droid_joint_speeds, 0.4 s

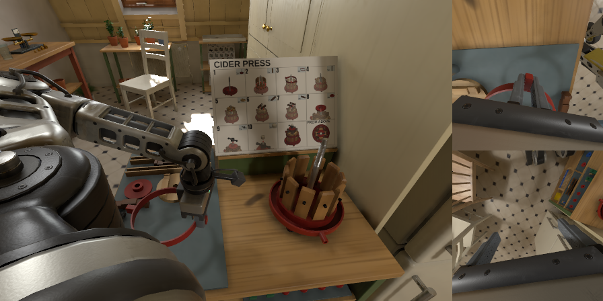R joints -16 133 37 102 -46 94 -146, 369 -283 429, 0 0 -100, 0 100 0, 110. L joints 87 97 -114 135 -109 72 -7, 248 358 91, 0 1 -100, -74 -67 0, 14. Torso joints 431. Base. Head 52 37. Camera 94 69 539, 50 63 -60, 78 -62 0

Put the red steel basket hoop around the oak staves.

[0.00, 0.00, 0.00, 0.00, 0.00, 0.00, 0.00, 0.00, 0.12, 0.06, 0.32, 0.09, 0.30, 0.33, -0.87, 1.00, 0.000, 0.000, 0.000, 0.000, 0.00, 0.00]
